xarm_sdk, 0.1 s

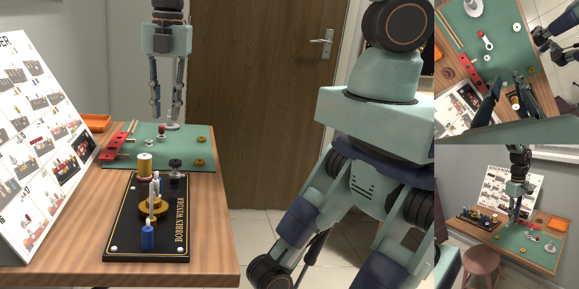R 408 -247 918, 0 1 -100, -81 59 0, 30. Base. Camera 689 492 1137, -46 -81 -35, -88 47 7
arm.set_servo_cartesian([407.5, -247.4, 917.6, 179.7, 0.2, -126.0])
arm.set_gripper_position(184)
base.move(0.0, 0.0, 0.0)

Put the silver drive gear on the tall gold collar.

arm.set_servo_cartesian([385.2, -295.4, 917.8, 179.7, 0.1, -128.1])
base.move(0.0, 0.2, 0.0)
